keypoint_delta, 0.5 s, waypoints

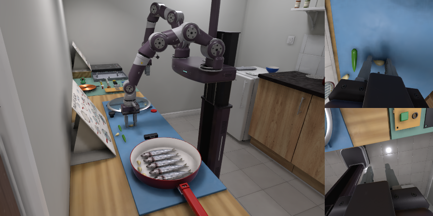R -116 406 1690, 1 100 0, -36 1 93, 35. L -168 552 1061, 0 100 0, 93 0 36, 38. Base. Camera 577, 1 39 92, 100 -2 0

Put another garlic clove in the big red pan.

R500500500 L501501499490499496512499504 B500500500
